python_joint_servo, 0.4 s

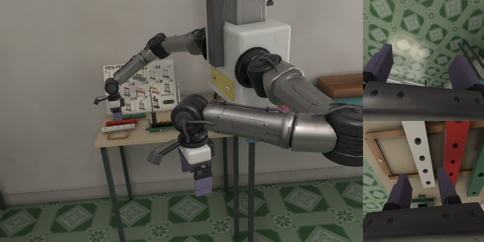R joints 59 72 -93 68 95 -58 6, 426 -630 844, -3 2 -100, -19 -98 -2, 45. L joints 66 89 -62 130 93 -94 41, 341 420 1120, 0 0 -100, 0 -100 0, 94. Torso joints 412. Base. Camera 545 1091 1628, -23 -86 -45, -95 30 -8
right.servo_j([1.030, 1.260, -1.620, 1.193, 1.654, -1.019, 0.096])
right.gripper.move(0.045)
left.servo_j([1.158, 1.562, -1.081, 2.275, 1.618, -1.632, 0.714])
left.gripper.move(0.094)
torso.move(0.412)
base.move(0.000, 0.000, 0.000)

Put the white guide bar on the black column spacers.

right.servo_j([1.030, 1.250, -1.616, 1.190, 1.625, -0.989, 0.089])
